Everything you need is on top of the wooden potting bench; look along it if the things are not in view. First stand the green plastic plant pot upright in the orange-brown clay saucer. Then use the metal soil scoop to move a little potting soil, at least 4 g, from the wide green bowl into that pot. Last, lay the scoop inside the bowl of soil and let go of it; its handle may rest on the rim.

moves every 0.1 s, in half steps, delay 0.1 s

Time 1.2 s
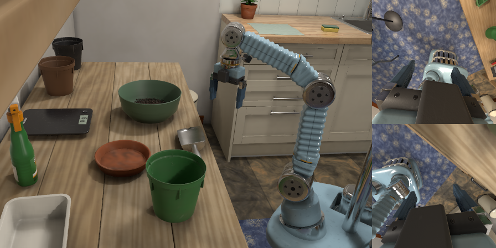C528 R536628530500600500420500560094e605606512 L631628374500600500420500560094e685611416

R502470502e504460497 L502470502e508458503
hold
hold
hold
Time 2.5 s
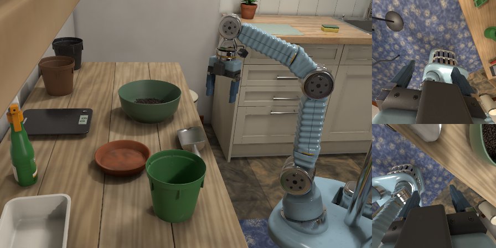C528 R529621519496600492419502558077e601599513 L631624374500600500420500560094e686604417

R450472403478498513500
R453472399478500513494
R455474399476500511500
R455474399476500513493
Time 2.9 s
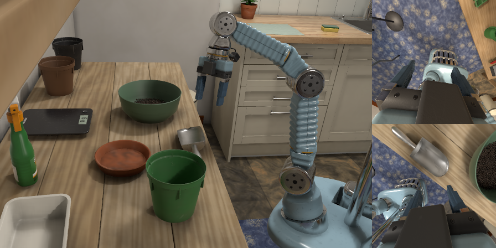C528 R518616498489597478418503557064e593599515 L631624374500600500420500560094e686604417

R455474397476502513500
R459472396476502513493
R459474396476504513500
R460474394476504515493
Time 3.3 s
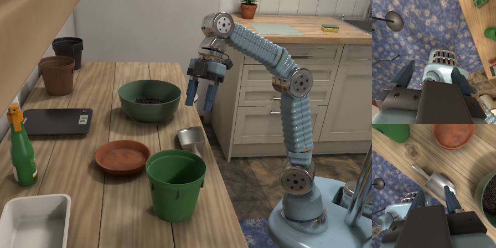C528 R508611477481591463418506557050e584601517 L631624374500600500420500560094e686604417

R462476394476506515500
R464476394476508515497
R464478392474508517500e443524501
R464478390472508516500e446524495
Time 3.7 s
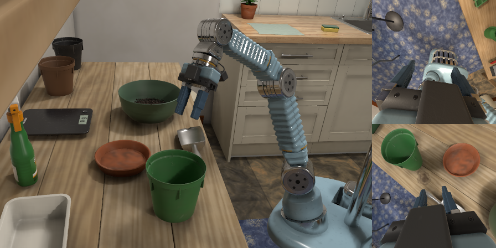C528 R500607455471582450420507559040e573605519 L631624374500600500420500560094e686604417

R466480393472510516500e457520486
R470482391471512518500e466514479
R473486400474512517500e474512480
R478488420478512515500e482508483
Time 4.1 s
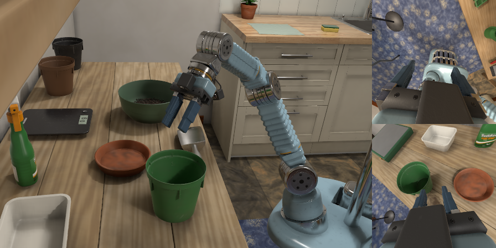C528 R493604433459567439423510563040e563610516 L631624374500600500420500560094e686604417

R487490448485508510500
R497494477
R501496496
hold
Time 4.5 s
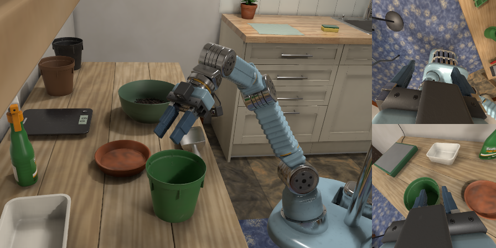C528 R490603421451558435426512566040e560611513 L631624374500600500420500560094e686604417

hold
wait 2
R502494502
R504494503
hold
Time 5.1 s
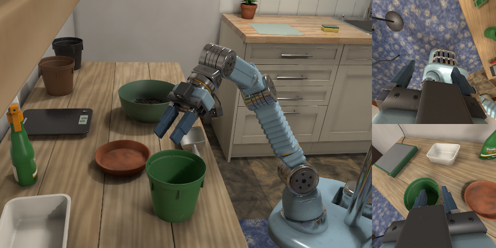C528 R489603421451557434426512566040e560611513 L631624374500600500420500560094e686604417

hold
R500498500
R493506495
R483516488
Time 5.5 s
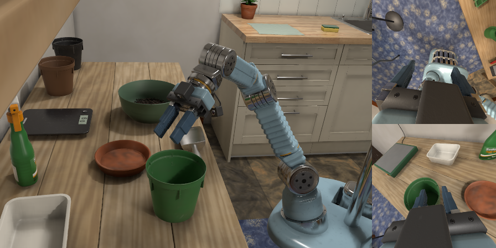C528 R489603421451557434426512566040e560611513 L631624374500600500420500560094e686604417

R478528481
R477532477
R481534479
R486532484
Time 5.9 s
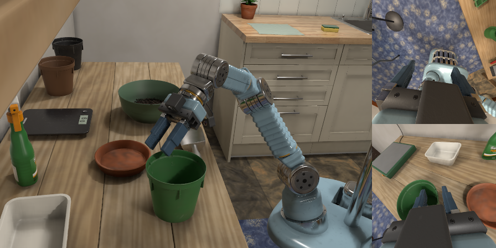C528 R484609416451557434426512566040e556613512 L631624374500600500420500560094e686604417

R491526491
R495518493
R498510498
hold
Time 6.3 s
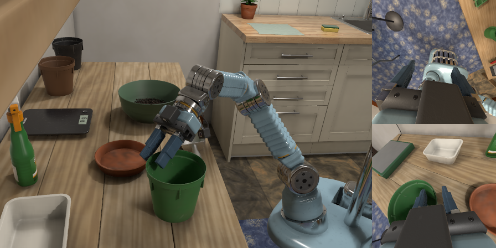C528 R482615414451557434426512566040e554614511 L631624374500600500420500560094e686604417

hold
R502494500500500502460
hold
hold
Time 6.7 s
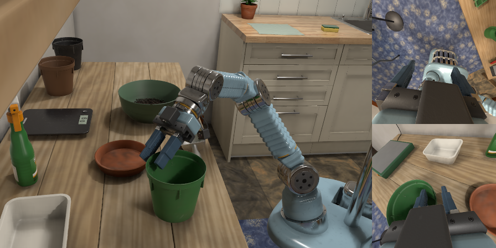C528 R482615414450557434426512566030e554614512 L631624374500600500420500560094e686604417

hold
hold
hold
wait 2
R496474512498502500500
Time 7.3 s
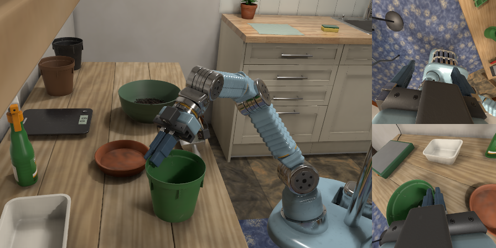C528 R482615414450557434426511566009e554614512 L631624374500600500420500560094e686604417

R486454526498506500500
R469452554498516500500
R451462580500524500500
R443468595500530500500
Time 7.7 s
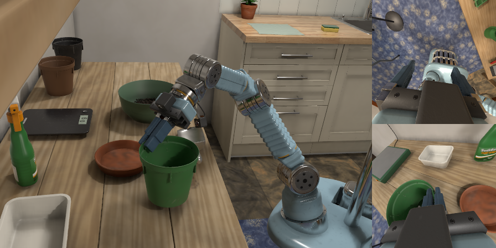C528 R477608422446557438431512571009e554614511 L631624374500600500420500560094e686604417

R441474597500532500500
R441482597500532500500
R442486599500530500500
R442494601500530500500e494506515
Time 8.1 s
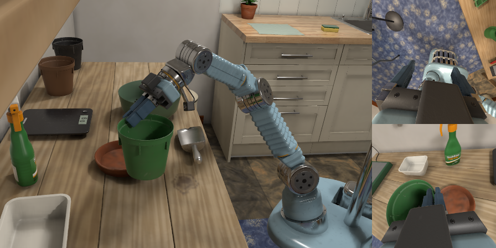C528 R464604442434557452448512585009e556613513 L631624374500600500420500560094e686604417

R445500598500530500500
R451502582500526500500
R465500564500520502500
R483498536500512502500
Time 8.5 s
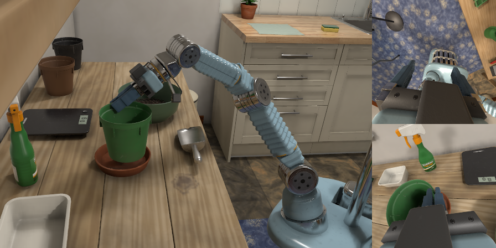C528 R453605461426557465466512593009e555614515 L631624374500600500420500560094e686604417

hold
hold
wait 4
R504494499
hold
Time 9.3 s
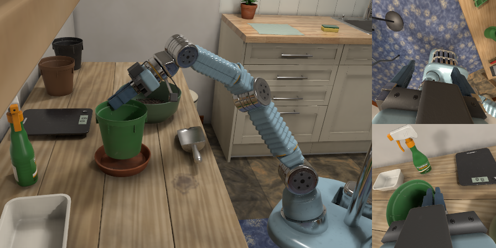C528 R451605464424557468469511594009e555614516 L631624374500600500420500560094e686604417

hold
hold
R500512500500500498500
R500526498
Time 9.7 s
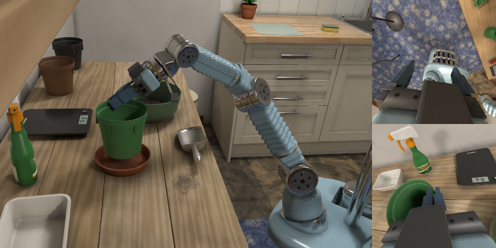C528 R452605463424557468469511594009e555614516 L631624374500600500420500560094e686604417

R500530500
R504522501
R504516501
R504512501
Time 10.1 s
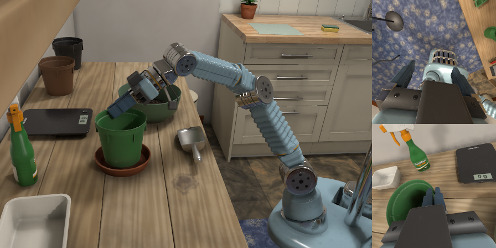C528 R451611463424557468469511594009e557613518 L631624374500600500420500560094e686604417

R504506503
hold
hold
hold
R502498500500500500525
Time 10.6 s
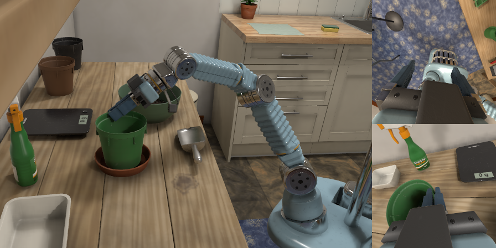C528 R451613463424557468469511594009e558612519 L631624374500600500420500560094e686604417

hold
hold
hold
hold
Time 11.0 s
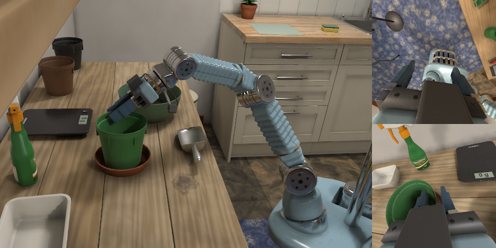C528 R451613463424557468469511594034e558612519 L631624374500600500420500560094e686604417

hold
R508482503
R519458507502498500500
R537440509498502498500
R555436509491512493500
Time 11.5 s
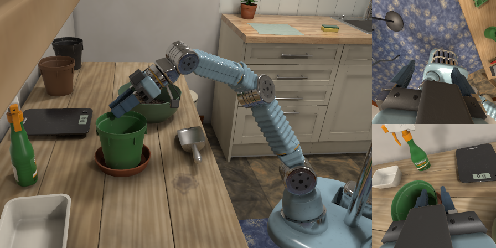C528 R453608464425558468469511594034e558612519 L631624374500600500420500560094e686604417

R562450506485522490500
R558472502482526485500
R553494497480528483500
R551502495480530485500
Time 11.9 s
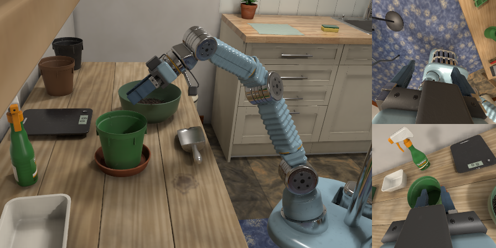C528 R465600465425561473485524596034e564609517 L631624374500600500420500560094e686604417

R551506495480530485500
R549510494480528485500
R547512494480528485500
R549512494480528485500
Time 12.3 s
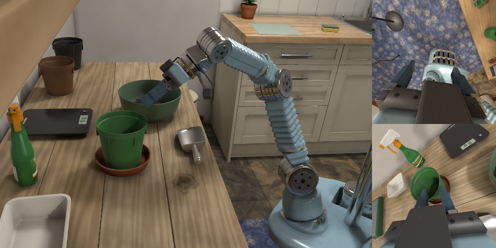C528 R475603463427565480508538592034e571605518 L631624374500600500420500560094e686604417

R549514494480528483500
R547516492478528483500
R545518492480528485500
R545518492480530485500
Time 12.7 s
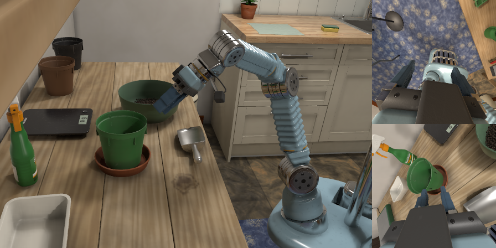C528 R484606462430570484531550581034e576603518 L631624374500600500420500560094e686604417

R545518492480530485500
R546518490480528485500
R546520490480528485500
R546520490480528483500
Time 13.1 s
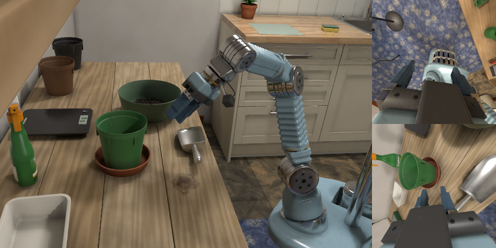C528 R494611459435575488553556564034e581602519 L631624374500600500420500560094e686604417

R543520492480528483500
R544520490480530485500e519496496
R546524488480530485500
R544528486480530485500
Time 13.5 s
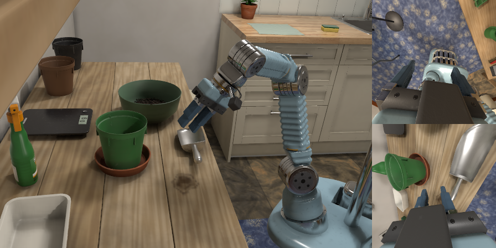C528 R503616457441580490570557542034e584601519 L631624374500600500420500560094e686604417

R542532485480528485500
R541536483482528485500
R536536485484526486500
R530530486485522488500
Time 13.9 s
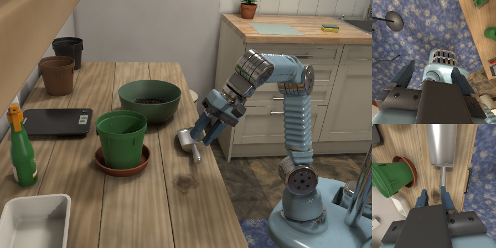C528 R511624453448585490583553518034e589600518 L631624374500600500420500560094e686604417

R521520493489516490500
R510508497
R504500501
hold
